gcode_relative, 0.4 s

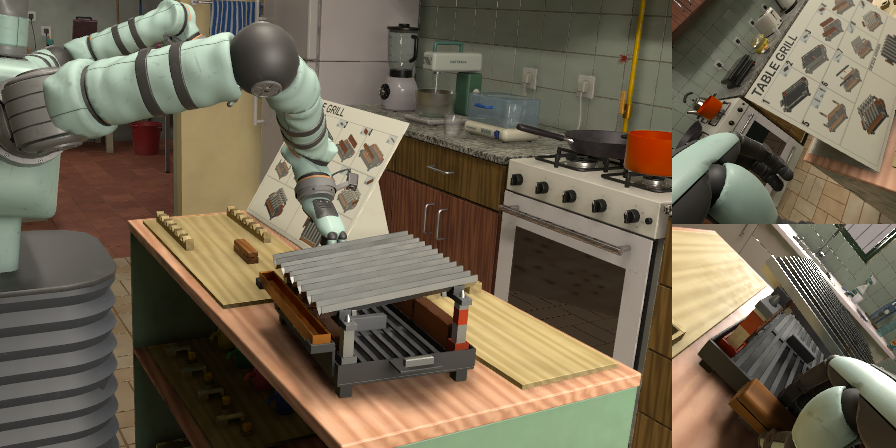R 460 -314 940, -1 -3 -100, -16 -99 3, 15, tips 12 26 104, 17 53 105, 2 54 105. L 508 371 1117, 0 -1 -100, -90 44 0, 40, tips 13 -13 104, 18 -65 105, 3 -66 105. Base. Camera -73 -1350 1340, 44 86 -27, 89 -45 4

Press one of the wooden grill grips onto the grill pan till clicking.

T1 G91 G1 X-0.3 Y-0.7 Z-9.5 A0.0 B0.0 C0.0 S0.5
T2 G91 G1 X-0.8 Y0.5 Z0.1 A0.0 B0.0 C0.0 S39.9
